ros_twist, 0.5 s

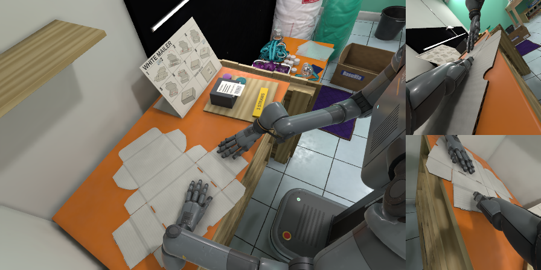R 459 21 845, 4 3 -100, 77 63 5, 29, tips 57 103 74, 33 142 98, 6 155 99, -22 144 97. L 523 318 813, 17 -34 -92, -22 90 -37, 29, tips 58 -103 74, 34 -145 94, 6 -154 100, -22 -144 97. Camera 290 452 1641, 38 -44 -81, -86 -48 -14

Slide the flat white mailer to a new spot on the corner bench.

right_twist: {linear: {x: -0.007, y: -0.010, z: 0.002}, angular: {x: -0.01, y: -0.01, z: 0.08}}
right_gripper: {position: 0.027}
right_thumb: {thumb_x: 0.000, thumb_y: 0.000, thumb_z: 0.000}
right_index: {index_x: 0.001, index_y: -0.001, index_z: -0.002}
right_middle: {middle_x: 0.000, middle_y: -0.003, middle_z: 0.002}
right_ring: {ring_x: 0.000, ring_y: 0.000, ring_z: 0.000}
left_twist: {linear: {x: -0.031, y: -0.009, z: 0.002}, angular: {x: 0.01, y: 0.00, z: 0.09}}
left_gripper: {position: 0.028}
left_thumb: {thumb_x: -0.001, thumb_y: 0.001, thumb_z: -0.001}
left_index: {index_x: 0.000, index_y: -0.002, index_z: -0.002}
left_middle: {middle_x: 0.000, middle_y: 0.000, middle_z: 0.000}
left_ring: {ring_x: 0.000, ring_y: 0.000, ring_z: 0.000}
